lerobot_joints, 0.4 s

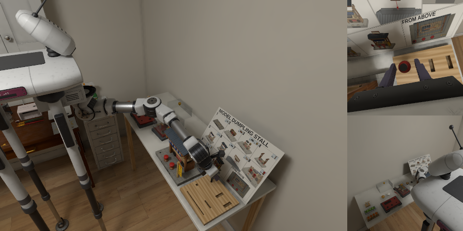R joints 30 96 101 63 108 84 87, 663 -571 74, 48 -1 -88, -3 -100 -1, 49. Torso joints 599. Base. Camera 149 -1020 862, 44 70 -56, 85 -53 1
{"j1.pos": 30.1, "j2.pos": 95.8, "j3.pos": 101.2, "j4.pos": 62.8, "j5.pos": 108.3, "j6.pos": 84.0, "j7.pos": 87.0, "grip.pos": 44, "t1.pos": 599.0, "forward.pos": 0.0, "left.pos": 0.0, "turn_left.pos": 0.0}

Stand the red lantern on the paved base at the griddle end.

{"j1.pos": 30.3, "j2.pos": 95.8, "j3.pos": 101.1, "j4.pos": 62.5, "j5.pos": 108.1, "j6.pos": 84.1, "j7.pos": 87.3, "grip.pos": 9, "t1.pos": 599.0, "forward.pos": 0.0, "left.pos": 0.0, "turn_left.pos": 0.0}
